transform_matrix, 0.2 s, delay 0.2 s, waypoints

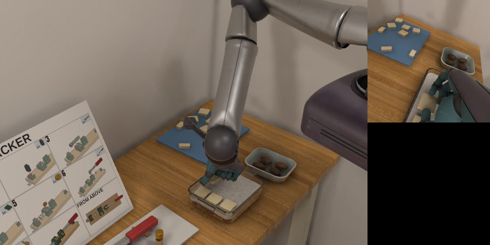R 357 197 56, 29 16 -94, 20 -97 -10, 15, tips 17 25 106, 17 66 108, 6 43 68, -10 41 61, -22 40 55. Camera -406 953 935, 63 -54 -55, -64 -77 3
matrix: 0.935 0.201 0.293 0.357 0.160 -0.974 0.160 0.197 0.318 -0.103 -0.943 0.056; gripper: 0.015; thumb: 0.017 0.025 0.106; index: 0.017 0.066 0.108; middle: 0.006 0.043 0.068; ring: -0.010 0.041 0.061; little: -0.022 0.040 0.055

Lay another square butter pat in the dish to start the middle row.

matrix: 0.934 0.198 0.298 0.357 0.160 -0.976 0.147 0.197 0.320 -0.090 -0.943 0.049; gripper: 0.013; thumb: 0.017 0.026 0.106; index: 0.017 0.064 0.107; little: -0.021 0.040 0.055
